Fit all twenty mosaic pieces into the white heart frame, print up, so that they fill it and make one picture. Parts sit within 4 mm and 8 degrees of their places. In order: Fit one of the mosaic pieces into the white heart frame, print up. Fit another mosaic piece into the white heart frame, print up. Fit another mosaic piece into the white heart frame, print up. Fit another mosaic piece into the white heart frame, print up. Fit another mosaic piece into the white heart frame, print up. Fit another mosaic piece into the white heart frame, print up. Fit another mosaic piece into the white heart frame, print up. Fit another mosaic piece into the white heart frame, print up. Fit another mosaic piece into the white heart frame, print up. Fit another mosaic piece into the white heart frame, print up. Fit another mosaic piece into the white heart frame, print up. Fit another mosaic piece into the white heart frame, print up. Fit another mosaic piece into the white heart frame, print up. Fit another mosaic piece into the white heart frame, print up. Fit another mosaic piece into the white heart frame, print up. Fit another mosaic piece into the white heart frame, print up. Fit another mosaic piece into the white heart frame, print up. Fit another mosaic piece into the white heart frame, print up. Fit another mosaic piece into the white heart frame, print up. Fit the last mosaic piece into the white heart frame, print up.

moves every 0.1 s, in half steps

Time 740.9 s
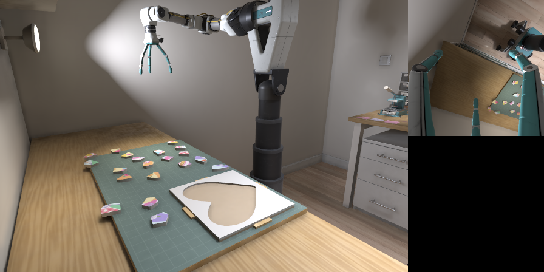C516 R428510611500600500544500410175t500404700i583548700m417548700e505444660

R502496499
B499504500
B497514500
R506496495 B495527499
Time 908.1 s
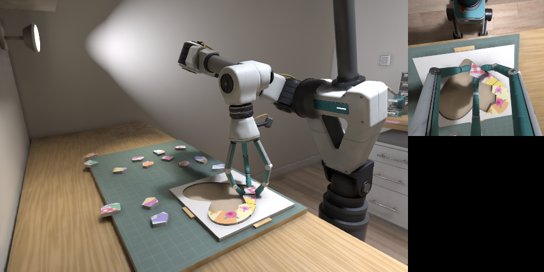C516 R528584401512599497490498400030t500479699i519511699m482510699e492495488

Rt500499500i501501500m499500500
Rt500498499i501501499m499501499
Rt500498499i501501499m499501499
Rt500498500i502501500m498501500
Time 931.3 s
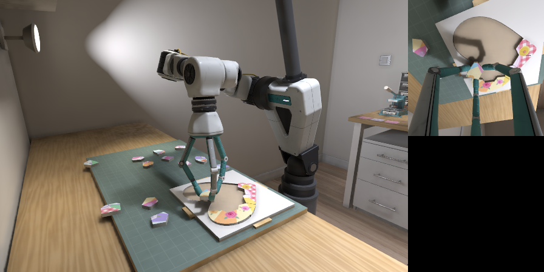C516 R502579387503599486597494475034t500478699i521512699m479512699e472502486

R542510471496482501500
R521504487
hold
hold
hold
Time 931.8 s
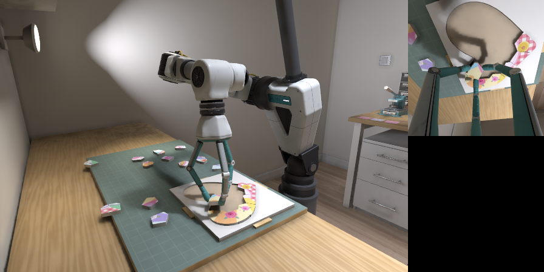C516 R505580385503599485598494480034t500478699i520512699m479512699e473503482

hold
R502502501501498502500
R502504499
R502506499
R502506499499500502500e501500498
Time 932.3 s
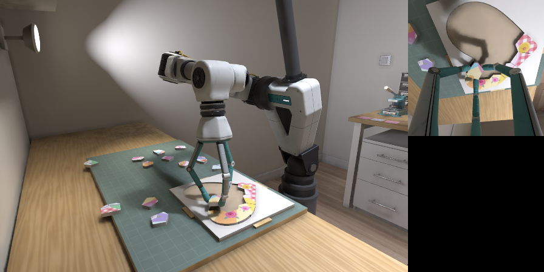C516 R505581385503599485598495481034t500478699i520512699m479512699e473504482

R502508501e501500498
R502508499
R502508499
R502508499
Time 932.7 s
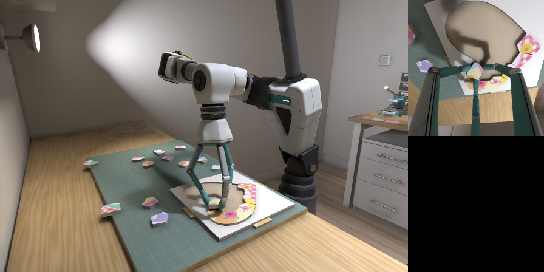C516 R505582385502599485598495481034t500478699i520512699m479512699e473503482

R501506498
R499502496
hold
R501500498t500505499i492496498m508496498
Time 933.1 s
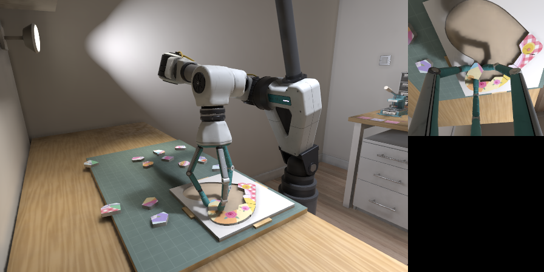C516 R505583384502599485598495481034t500478699i520512699m479512699e473504482

Rt500502500i497499500m503499500
Rt500499500i501500500m499500500
Rt500499500i501501500m499501500
Rt500498500i501501500m498501500
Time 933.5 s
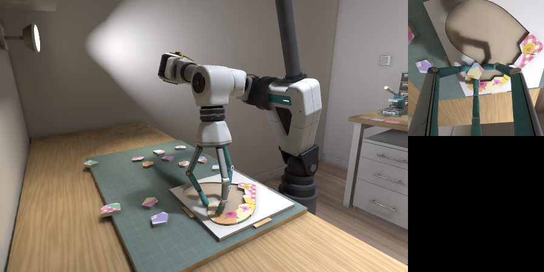C516 R505583384502599485598495481037t500477699i522513699m478513699e473504482

Rt500497500i502501500m498501500
Rm498501500
Rt500497500i501500500
hold
Rt500498500
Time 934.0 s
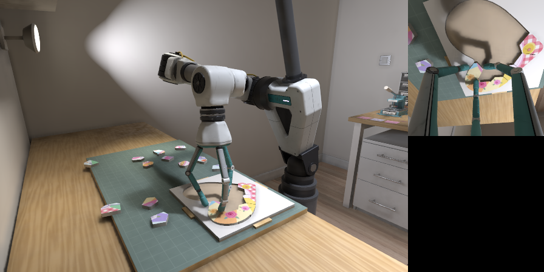C516 R505583384502599485598495481041t500474698i524514699m476514699e473504482

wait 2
R504496499500500508500
R506494500499502516500
R510494501499502525500
R508494502499502525500
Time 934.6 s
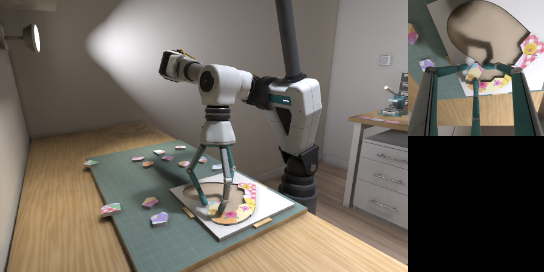C516 R505583384496599484598501481043t500473698i524514699m476514699e475501480

R504496499499502516500t500499501i501500500
R501496496500500508500
R500498494
R499498496m499500500
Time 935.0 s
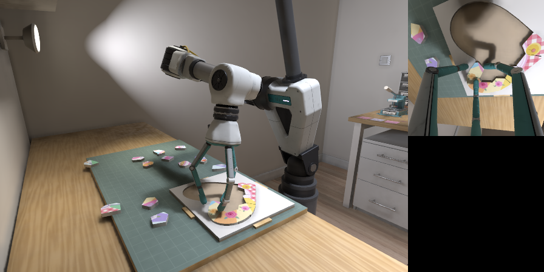C516 R504582384487598484598510480044t500472699i525514699m476514699e477499479

Rt500499500
hold
R504498501
R505498504
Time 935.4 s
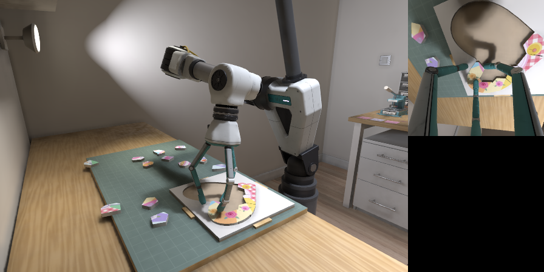C516 R504582384487598484598510480045t500471699i525514699m475514699e477499479

hold
hold
hold
R502494499
R500488500
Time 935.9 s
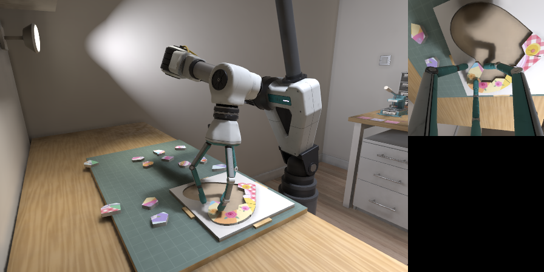C516 R505582384487598484598510480045t500471699i525514699m475514699e477499479

R493478508500504500500
R482472524501508498500t500499500i502501500m499501500e493484523
R462470549501514496500
R439472575502522492500i501501500
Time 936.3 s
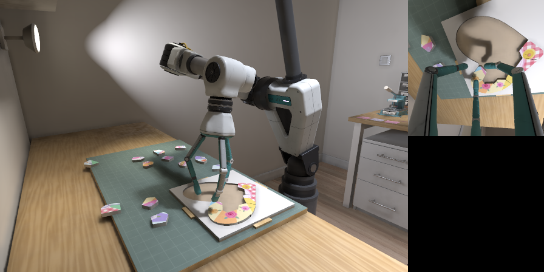C516 R500578390487598485596509475047t500470699i526515699m474515699e475496483

R420478597503528490500e456494602
R408486610505532489500e455502614
R404492615505534491500e459506619
R404498617507534492500e466510619
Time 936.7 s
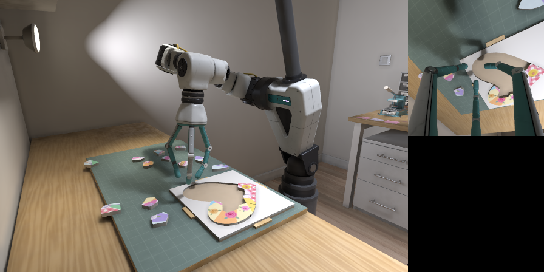C516 R486576407491599488591504459047t500470699i526515699m474515699e468496503

R404500617507534492500e472514619
R404498615507534492500e479516617
R404498615507536492500e487514611
R404500615507536492500e492516606
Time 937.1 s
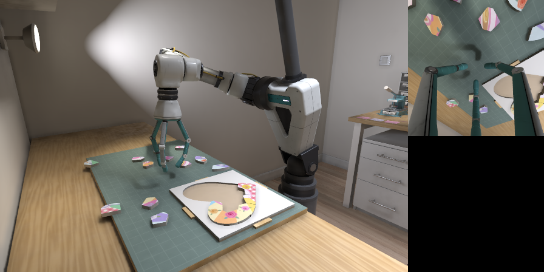C516 R469576428494600493581500441047t500470699i526515699m474515699e464498524

R404502615507534492500e497518604
R407504614509534492500e500520594
R413506605508532494500e503520578
R426506590507528496500e503522564
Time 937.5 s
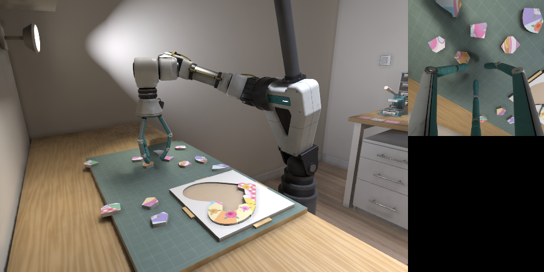C516 R451577450499600498565499424047t500470699i526515699m474515699e464501541

R447506563505520497500e504514543
R469504539e501512523
hold
R497498503502502501500
